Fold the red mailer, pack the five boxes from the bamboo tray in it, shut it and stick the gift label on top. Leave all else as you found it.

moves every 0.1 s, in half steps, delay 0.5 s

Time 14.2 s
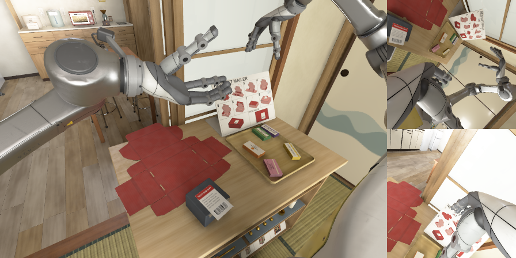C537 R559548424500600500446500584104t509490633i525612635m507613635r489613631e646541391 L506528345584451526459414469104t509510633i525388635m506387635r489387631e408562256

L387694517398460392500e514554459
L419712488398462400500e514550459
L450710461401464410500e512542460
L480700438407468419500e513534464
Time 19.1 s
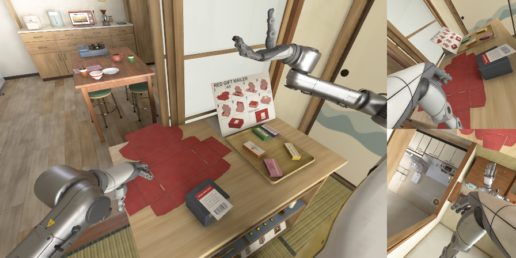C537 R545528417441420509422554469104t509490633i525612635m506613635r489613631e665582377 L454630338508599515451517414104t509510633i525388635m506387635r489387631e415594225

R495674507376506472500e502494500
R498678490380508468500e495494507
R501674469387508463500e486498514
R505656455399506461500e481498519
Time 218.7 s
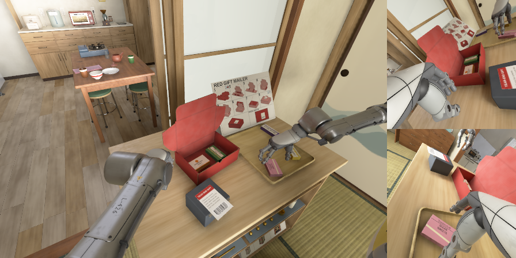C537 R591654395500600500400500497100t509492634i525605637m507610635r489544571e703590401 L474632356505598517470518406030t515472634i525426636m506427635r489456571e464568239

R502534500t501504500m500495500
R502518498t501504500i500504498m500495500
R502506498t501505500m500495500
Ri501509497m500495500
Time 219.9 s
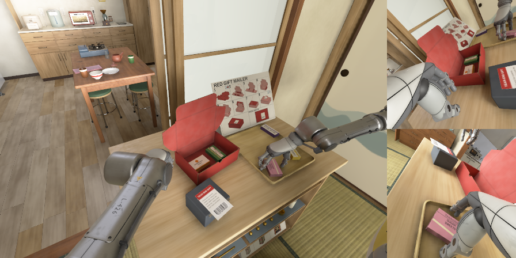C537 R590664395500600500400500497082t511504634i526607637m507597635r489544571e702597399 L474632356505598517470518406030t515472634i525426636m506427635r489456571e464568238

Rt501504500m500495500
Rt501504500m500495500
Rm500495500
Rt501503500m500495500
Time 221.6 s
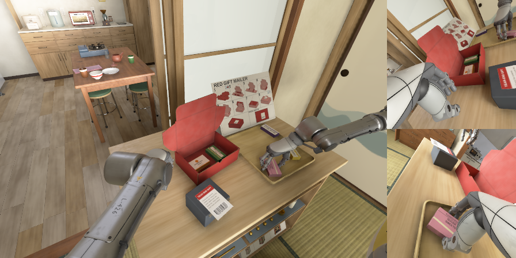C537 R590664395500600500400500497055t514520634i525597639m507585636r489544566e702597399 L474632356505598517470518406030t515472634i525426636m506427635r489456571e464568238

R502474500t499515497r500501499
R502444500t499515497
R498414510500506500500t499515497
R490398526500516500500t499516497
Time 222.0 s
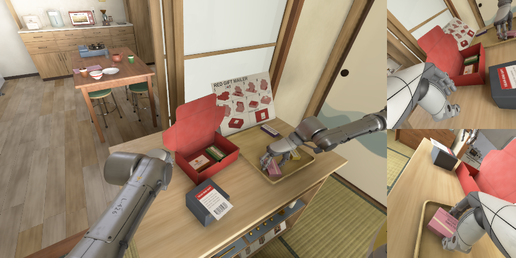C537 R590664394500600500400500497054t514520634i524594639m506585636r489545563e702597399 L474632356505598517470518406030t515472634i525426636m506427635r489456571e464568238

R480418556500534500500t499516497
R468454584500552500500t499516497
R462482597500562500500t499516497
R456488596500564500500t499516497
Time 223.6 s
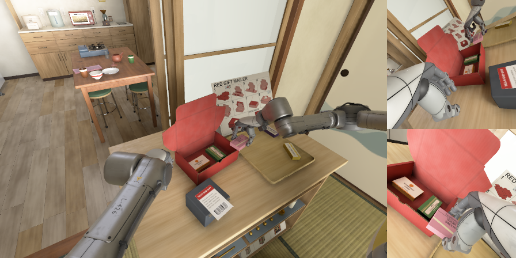C537 R551641410500600499433501574053t514520634i524594639m507585636r489546561e655606406 L474632356505598517470518406030t515472634i525426636m506427635r489456571e464568238

Rt498516497
Rt497516497
R502500500t497515497
R495520509t497515497
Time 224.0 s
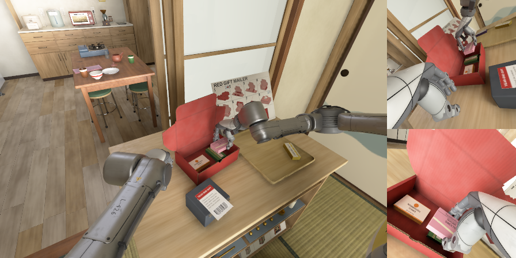C537 R529642412501600500440501580054t514520634i524594639m507585636r489546561e632605403 L474632356505598517470518406030t515472634i525426636m506427635r489456571e464568238

R489544518t497515497
R490564516t497516497
R497572507t497516497
R502562500t497516497e500522486
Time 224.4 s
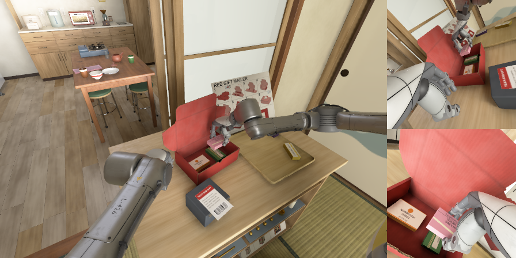C537 R529642413500600500439500580053t514520634i524594639m507585636r489546561e633605403 L474632356505598517470518406030t515472634i525426636m506427635r489456571e464568238

R504540497t497516497e501512492
R504516499t497516497e499508494
Rt497516497e497504496
Rt497516497
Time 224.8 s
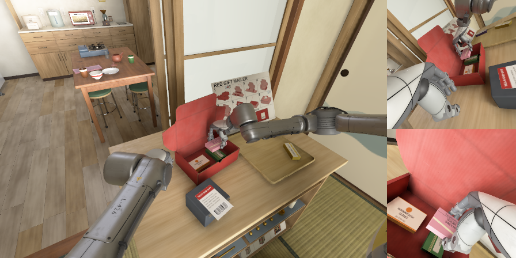C537 R527650416500600500439500580054t514519634i524594639m507585636r489546561e631608401 L474632356505598517470518406030t515472634i525426636m506427635r489456571e464568238

Rt496516497
Rt496515497
Rt496515497
Rt496516497
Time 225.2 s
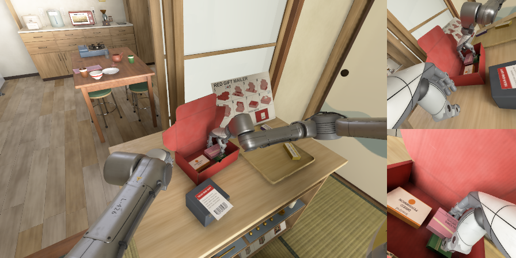C537 R527659416500600500439500580054t514520634i524594639m507585636r489546561e632612399 L474632356505598517470518406030t515472634i525426636m506427635r489456571e464568238

Rt496516497
Rt496516497
Rt496515497
Rt496515497
Rt496515497m500485496
Rt497509499i500503500m500491498
R502496500t500502500i500501500m500498500
R502492500t500499500i500499500m500501500
R504484499i500498500
R504468497t500499500m500501500
R507440493
R517422479t500498500m500502500
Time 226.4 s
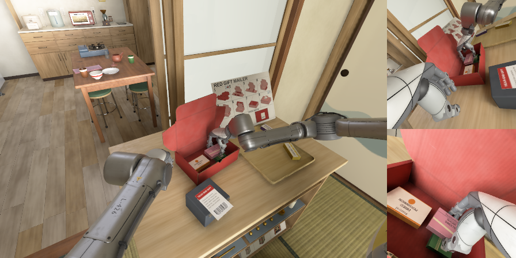C537 R527659416500600500439500580055t513519634i524595639m507585636r489546561e632611399 L474632356505598517470518406030t515472634i525426636m506427635r489456571e464568238

R539424450t500497500i500505500m500503500r500499502
R565444437500496498500t499493500i501511498m500506499r500499505e543494516
R601470462500488498500t499492500i501513497m500506499r500499506e587494523
R624490505498478498500t499493500i501512497r500499506
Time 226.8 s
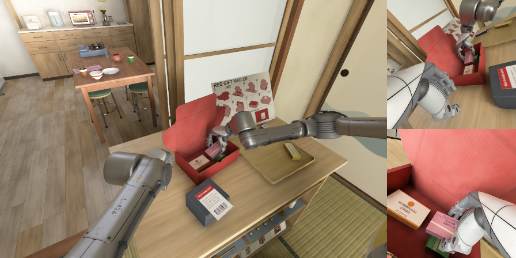C537 R527655416500600500439500580057t513517634i524593639m507587636r489546561e632610399 L474632356505598517470518406030t515472634i525426636m506427635r489456571e464568238

R635500548498470498500r500499505
R633502575498466498500r500499504
R631500587498462498500i500503499r500499503e660436512
R627500592498456498500i500503499e649416506
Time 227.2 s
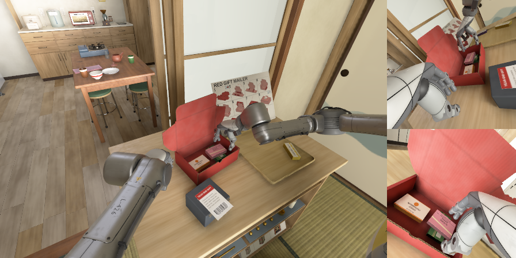C537 R539641406499600501437499577069t512511634i525600638m507592635r489545565e642607404 L474632356506598517470518406030t515472634i525426636m506427635r489456571e464568238

R622500595500444498500i501504498
R612502596498434500500i501502498
R597502590498432500500i501503498
R584498588498432502500i500500499
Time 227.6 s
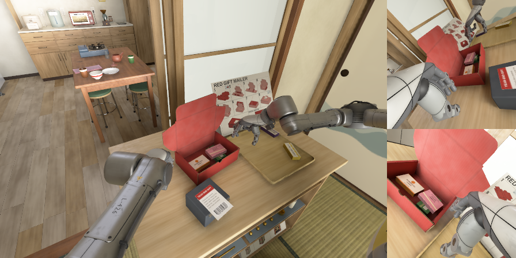C537 R565642419500600500420500560077t512507634i525607636m507594635r489544570e675600408 L474632356505598517470518406030t515472634i525426636m506427635r489456571e464568238

R576498584500432502500i500503498
R573498582500430502500i500503498
R575502580500426500500i500501498
R573506578498426500500i501502498
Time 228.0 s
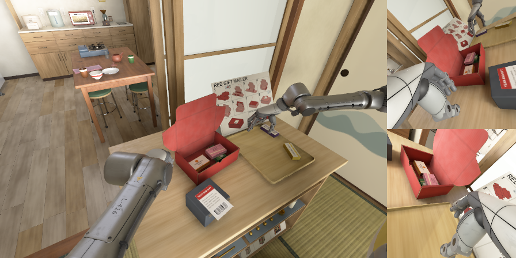C537 R585642436501600500404501527077t511507634i526605637m507594635r489543571e693585408 L474632356505598517470518406030t515472634i525426636m506427635r489456571e464568238

R553536557498446500500
R529564530498470498500i500497499
R515558508499488496500i500495499
Ri500495500
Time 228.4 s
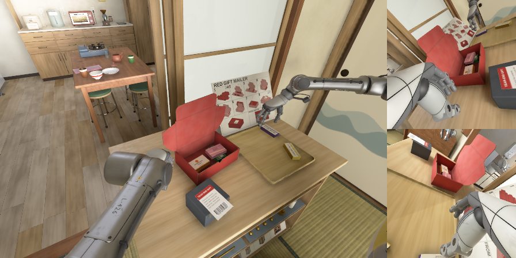C537 R603643455500600501404500471076t511507634i525604637m507594635r489543571e692575410 L474632356505598517470518406030t515472634i525426636m506427635r489456571e464568238

R504502497i500497500
Ri500497500
Ri500497500
Ri500497500
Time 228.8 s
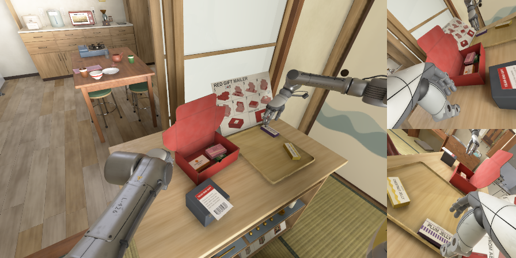C537 R610651463499600500415499447075t511507634i526602636m507594635r489543571e682581412 L474632356505598517470517406030t515472634i525426636m506427635r489456571e464568238

R500500498
R500500498
hold
hold
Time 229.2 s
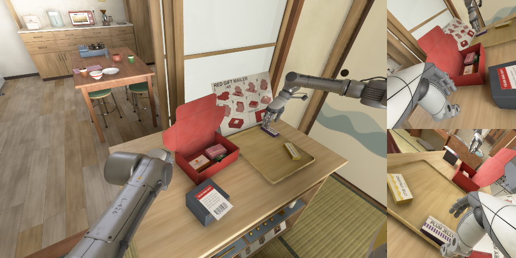C537 R610653463500600500415500447072t511507634i526597635m507594635r489543571e681582412 L474632356505598517470518406030t515472634i525426636m506427635r489456571e464568238

R502526498t500501500i500499500m500499500
R502550498t501505500i500495500m500495500
R501552496
R502534498t501505500i500495500m500495500
R502516498t501505500i500495500m500495500
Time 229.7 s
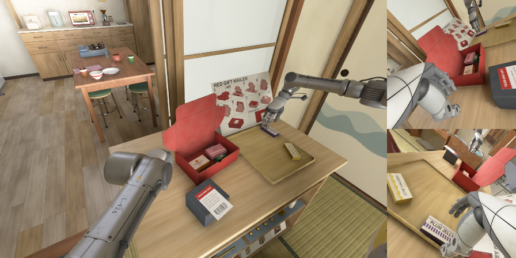C537 R610653464500600500415500447071t511507634i526595635m507594635r489543571e680582412 L474632356505598517470518406030t515472634i525426636m506427635r489456571e464568238

Ri500495500m500495500
Rt501504500i500495500m500495500
Rt501504500i500495500m500495500
Rt501504500i500495500m500495500
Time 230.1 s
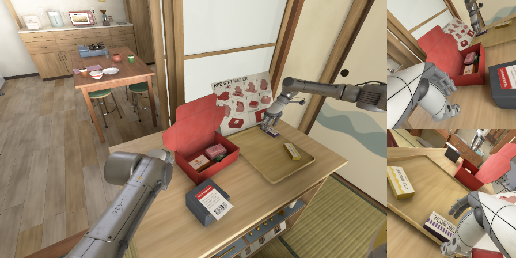C537 R610661463500600500415500447064t512511634i526591635m507591635r489543571e678587412 L474632356505598517470518406030t515472634i525426636m506427635r489456571e464568238

Rt501504500i500495500m500495500
Rt501504500i500495500m500495500
Rt501504500i500495500m500495500
Rt501504500i500495500m500495500
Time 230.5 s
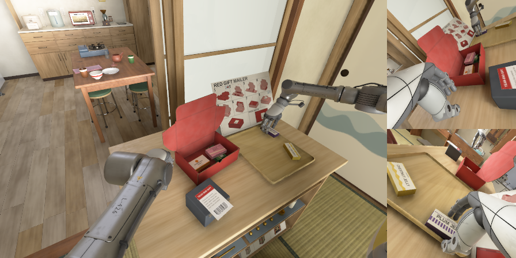C537 R610663463500600500415500447054t513515634i526585635m507585635r489543571e677588412 L474632356505598517470518406030t515472634i525426636m506427635r489456571e464568238

Rt501504500i500495500m500495500
Rt501504500i500495500m500495500
Rt500502500i500499500m500499500
Rt501510499i499496499m500497499r500500498
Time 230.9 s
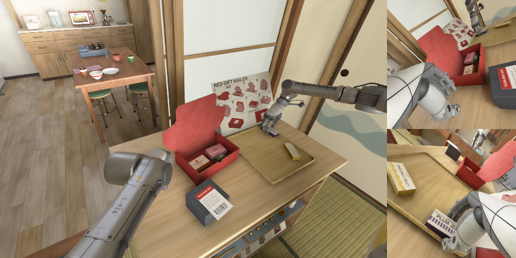C537 R610663463500600500415500447044t513519634i526579635m507579635r489543571e677588412 L474632356505598517470518406030t515472634i525426636m506427635r489456571e464568238

Rt501518497i499493498m499493497r500500497
Rt502521495i499491497m499491496r500500497
Rt502522495i499489497m499490496r500500497
Rt502522495m500490497r500500497
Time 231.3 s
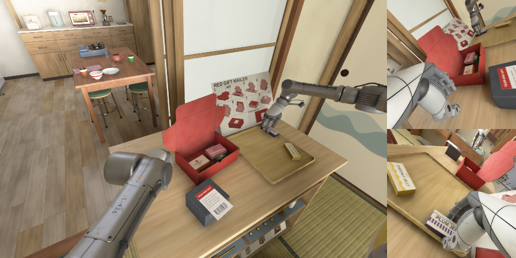C537 R610663463500600500415500447038t514520634i526574636m507574636r489543571e677588412 L474632356505598517470518406030t515472634i525426636m506427635r489456571e464568238

Rt502521495r500500497
Rt501521495r500500497
Rt501521495r500501497
Rt501522495r500501497
R500486498t501522495r500501497e493490505
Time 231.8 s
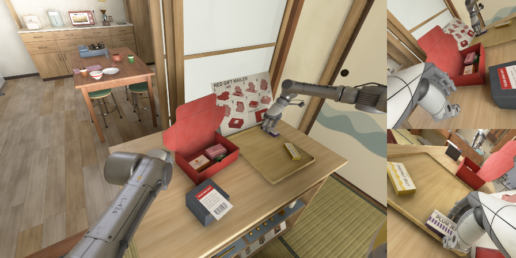C537 R610663464500600500415500447035t514522634i526573635m506573635r489543568e677588412 L474632356505598517470518406030t515472634i525426636m506427635r489456571e464568238

R500456498t501522495r500501498e503474508
R495422493500506500500t501522495e525460504
R484402476500518500500t501522495r500502499e546452499
R468412460500534500500t501522495
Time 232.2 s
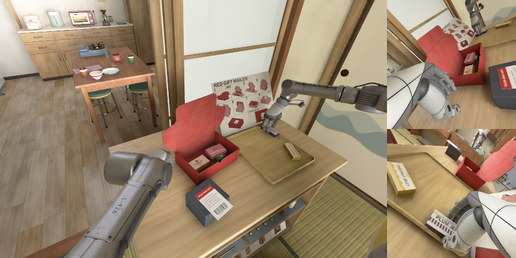C537 R610663464500600500415500447035t514522634i526573635m507573635r489544564e677588412 L474632356505598517470518406030t515472634i525426636m506427635r489456571e464568238

R451448443500550500500t501522495
R439480430500562502500t501522495
R434492423500568502500t501522495
R431492422499568504500t501522495
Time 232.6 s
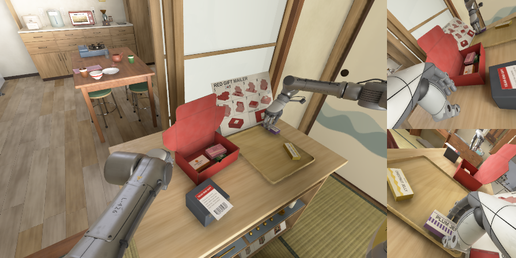C537 R610655463500600500414500448035t514522634i526573635m507573635r489545561e680583412 L474632356505598517470518406030t515472634i525426636m506427635r489456571e464568238

R431492420501566504500t501522495
R427494418501564504500t501521495
R423494419501562504500t501521495
R413494420501558504500t501522495
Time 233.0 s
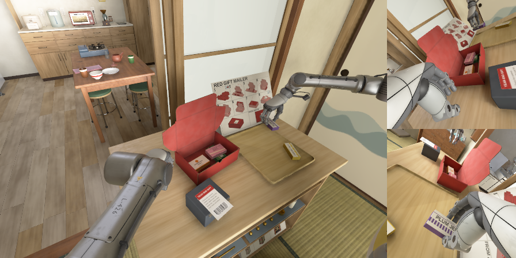C537 R600644453502600501402502479035t514522634i526573635m507573635r489547560e692575410 L474632356505598517470518406030t515472634i525426636m506427635r489456571e464568238

R402494418502552502500t501522495
R390496414502546502500t501521495
R379496411502540500500t501521495e348570501
R373498412502536500500t501521495e333556493
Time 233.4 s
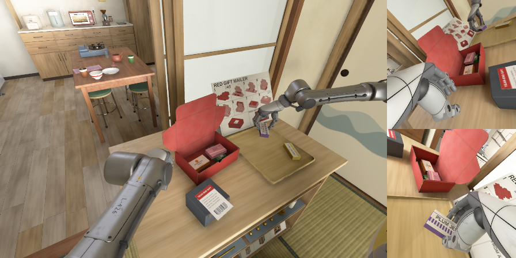C537 R584642435501600500405501531035t514522634i526573635m507573635r489547560e692582409 L474632356505598517470518406030t515472634i525426636m506427635r489456571e464568238

R372498414502532500500t501522495e327544482
R375498424502528500500t501521495e336532471
R382498441500520500500t501521495e353516466
R389498460500510500500t501521495e374502467
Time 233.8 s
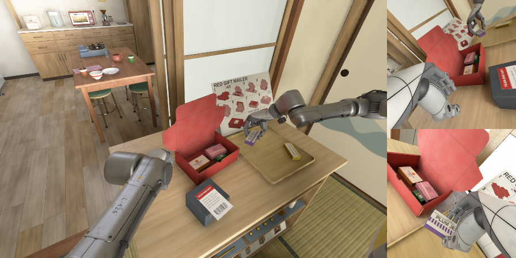C537 R564642418500600499422500562035t514522634i526573635m507573635r489547560e669598409 L474632356505598517470517406030t515472634i525426636m506427635r489456571e464568238

R393498478t501521495e390492468
R395498486t501521495e398486465
R397498487502500502500t501521495e401480463
R415500489t501521495i499490498
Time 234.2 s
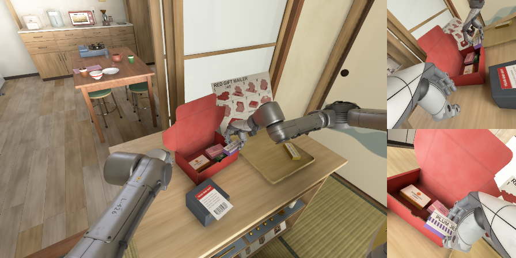C537 R541642404500600500436500577035t514522634i526573635m507573635r489547560e644604406 L474632356505598517470518406030t515472634i525426636m506427635r489456571e464568238

R457498495t501521495
R490498500t501521495
Rt501521495
R504498499t501521495
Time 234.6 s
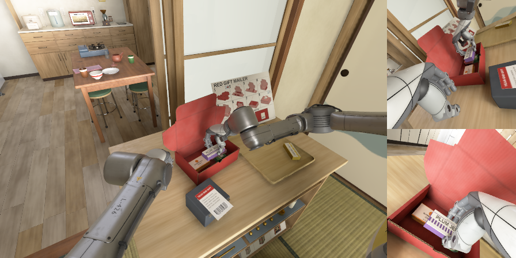C537 R519642398501600499439501579035t514522634i526573635m507573635r489547560e620603399 L474632356505598517470518406030t515472634i525426636m506427635r489456571e464568238

Rt501521495
R500500498t501521495
R493516509t501521495
R489536520t501521495
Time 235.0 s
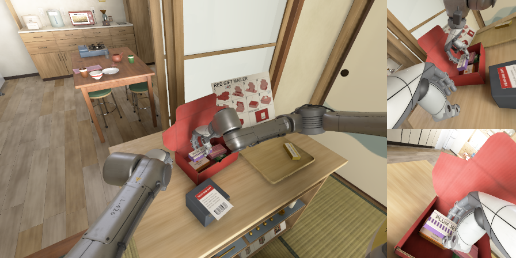C537 R507642397500600500439500579035t514522634i526573636m507573635r489547560e610601395 L474632356505598517470518406030t515472634i525426636m506427635r489456571e464568238

R491558518t501521495
R497568507t501521495
R502556498t501521495
R504534497t501521495e501512492
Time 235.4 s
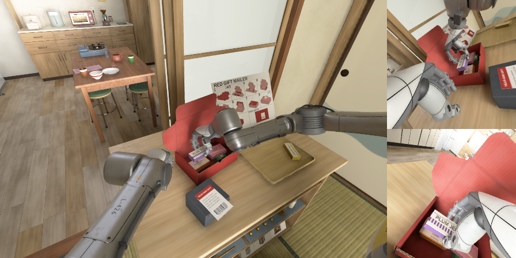C537 R507642397500600500439500579035t514522634i526573636m507573635r489547560e610601395 L474632356505598517470518406030t515472634i525426636m506427635r489456571e464568238

R504514499t501521495
Rt501521495
Rt501521495
Rt501521495
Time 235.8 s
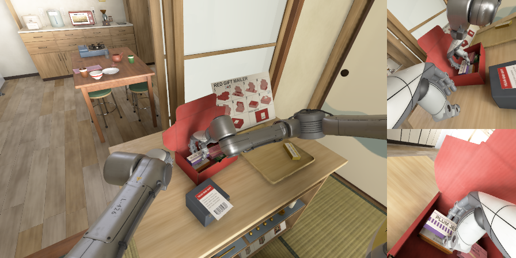C537 R505653400501600500439500579035t514522634i526573636m507573635r489547560e609605392 L474632356505598517470518406030t515472634i525426636m506427635r489456571e464568238

Rt501521495
Rt501521495
Rt501521495
R504496499t501521495
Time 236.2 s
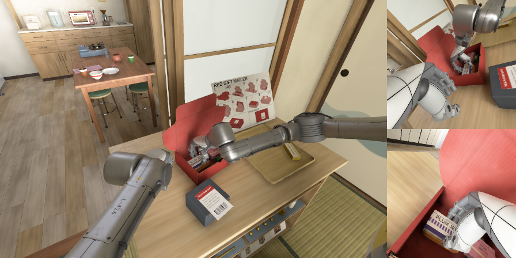C537 R505658400500600500439500579035t514522634i526573636m507573635r489547560e610607391 L474632356505598517470518406030t515472634i525426636m506427635r489456571e464568238

Rt501521495
R504496499t501521495
Rt501521495
Rt501521495
Rt500512498i499494499m500495498
Rt500501500i500499500m500499500
R502492500t500499500i500501500m500501500
R502482500
R504464497t500500499i500501500m500501500
R509436493t500499500i500501500m500501500
R531424491t499496500i500506500m500507500r500499503
R574434495t499493500i500510500m500510500r500499506e553486540
